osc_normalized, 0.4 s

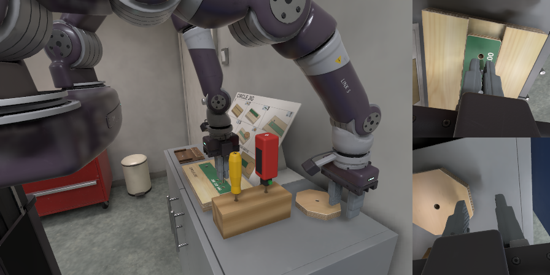R 614 -172 854, 14 6 -99, -2 -100 -6, 36. L 400 54 877, 1 0 -100, -100 0 -1, 7. Base. Camera 192 -465 1183, 29 90 -32, 94 -32 -7

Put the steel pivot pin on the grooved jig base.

[-0.001, -0.002, -0.001, 0.000, 0.000, 0.000, 1.00, 0.002, 0.012, -0.086, 0.000, 0.000, 0.000, 1.00, 0.000, 0.000, 0.000]
